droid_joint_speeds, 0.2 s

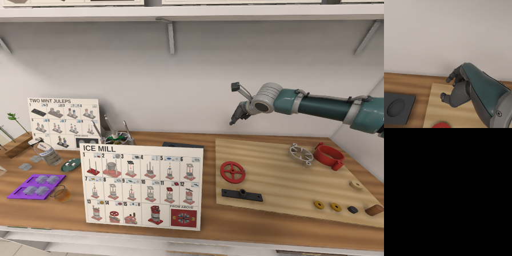R joints 122 48 -122 98 76 -47 85, 654 -165 231, 16 36 -92, 94 -34 2, 19, tips 15 23 124, 15 70 125, 7 44 74, -10 40 66, -21 39 60. Torso joints 634. Base. Head 3 37. Camera 140 1 569, 79 4 -61, 5 -100 0

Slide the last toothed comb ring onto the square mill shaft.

[-0.08, 0.29, -0.05, 0.01, -0.38, -0.28, 0.52, 0.81, 0.000, 0.000, 0.000, 0.000, 0.000, 0.000, 0.000, 0.000, 0.000, 0.000, 0.000, 0.000, 0.000, 0.000, 0.000, -0.001, 0.000, 0.000, 0.00, 0.00, 0.00]
